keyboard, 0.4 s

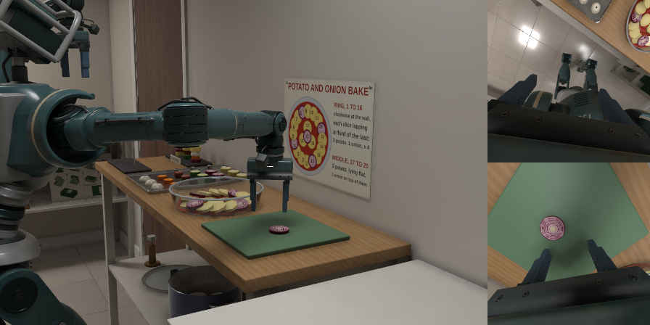R 63 354 1248, -1 100 0, -100 -1 5, 66. L -503 31 1565, 0 100 0, 71 0 -70, 110. Base. Camera 420, 0 19 98, 100 0 0

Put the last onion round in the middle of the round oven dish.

R> d21 f5 s30
